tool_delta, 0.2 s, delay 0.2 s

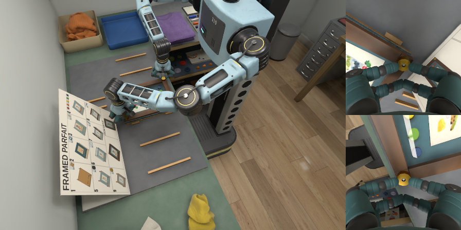R -57 803 778, -1 100 9, -100 0 -5, 15, tips 19 -15 107, 19 16 107, -19 5 107, -19 -5 107. L -250 803 512, -7 100 6, -62 0 -78, 15, tips 19 16 107, 19 -15 107, -19 -5 107, -19 5 107. Base. Camera 1636, 0 84 54, 100 1 0

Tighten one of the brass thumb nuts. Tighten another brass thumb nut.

R510483501512499619485t500509494i500484489m500487488r500514488 L509483502511499615485t500490494i500514490m500514488r500486488 B500500500
